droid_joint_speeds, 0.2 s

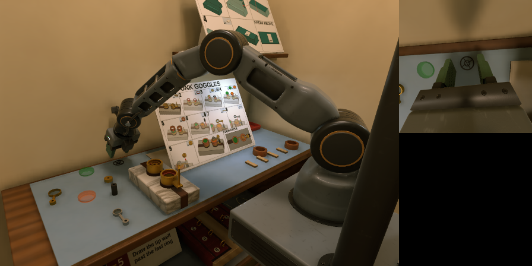R joints -27 52 78 144 -21 52, 657 258 913, 57 5 -82, 10 -100 1, 46. Torso joints 528. Base. Camera -129 553 1291, 71 -60 -36, -64 -77 3

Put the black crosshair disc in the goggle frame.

[0.02, 0.14, -0.08, -0.02, 0.10, -0.02, 0.51, 0.000, 0.000, 0.000, 0.00]
